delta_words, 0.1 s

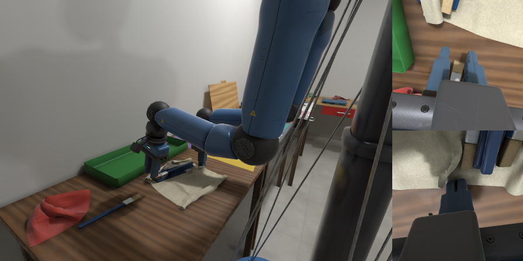R 46 442 834, 0 100 1, -84 -1 54, 2. L -142 376 640, -15 98 9, 74 18 -65, 23. Base. Camera 456, 1 32 95, 100 -4 0

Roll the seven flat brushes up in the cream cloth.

R right 0 tipaway 0 open 4 L right 21 down 2 away 38 tipnear 2 cw 1 tipright 3 B500500500
